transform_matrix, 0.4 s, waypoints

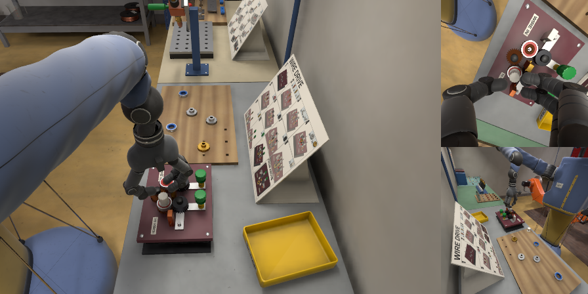R 579 -257 132, 0 0 -100, 98 21 0, 24, tips 0 -24 159, 15 23 160, -15 23 160. Base. Camera 590 -725 730, 21 67 -71, 96 -29 1
matrix: -0.212 0.977 -0.004 0.579 0.977 0.212 0.002 -0.257 0.002 -0.003 -1.000 0.132; gripper: 0.024; thumb: 0.000 -0.024 0.159; index: 0.015 0.023 0.160; middle: -0.015 0.023 0.160
base: 0.000 0.000 0.000

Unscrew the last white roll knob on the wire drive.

matrix: -0.214 0.977 -0.005 0.578 0.977 0.214 0.002 -0.259 0.003 -0.004 -1.000 0.105; thumb: 0.000 -0.023 0.159
